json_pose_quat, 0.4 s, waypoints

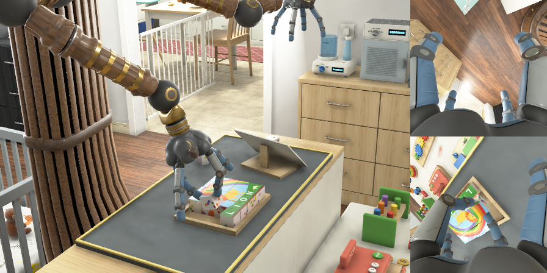R 643 -439 109, 37 4 -93, -92 13 -36, 36, tips 0 -27 179, 132 0 168, 0 28 179, -132 0 168. L 574 755 290, 0 0 -100, 0 -100 0, 195, tips 0 110 179, 110 0 179, 0 -110 179, -110 0 179. Base. Camera 1180 -1656 801, -38 85 -37, 92 39 -4
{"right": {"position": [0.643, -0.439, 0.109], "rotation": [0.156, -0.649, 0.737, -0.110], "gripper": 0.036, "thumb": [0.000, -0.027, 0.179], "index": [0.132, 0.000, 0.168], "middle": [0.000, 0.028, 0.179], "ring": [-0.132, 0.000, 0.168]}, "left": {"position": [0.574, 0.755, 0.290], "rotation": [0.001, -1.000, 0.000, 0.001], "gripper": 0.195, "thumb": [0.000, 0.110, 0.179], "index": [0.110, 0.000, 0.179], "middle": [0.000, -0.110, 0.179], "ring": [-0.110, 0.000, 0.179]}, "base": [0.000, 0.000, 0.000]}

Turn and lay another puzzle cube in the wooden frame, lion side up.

{"right": {"position": [0.643, -0.434, 0.087], "rotation": [0.156, -0.646, 0.739, -0.109], "gripper": 0.021, "thumb": [0.000, -0.024, 0.177], "index": [0.131, 0.000, 0.169], "middle": [0.000, 0.023, 0.176], "ring": [-0.133, 0.000, 0.168]}, "left": {"position": [0.575, 0.755, 0.289], "rotation": [0.001, -1.000, 0.001, 0.001]}}
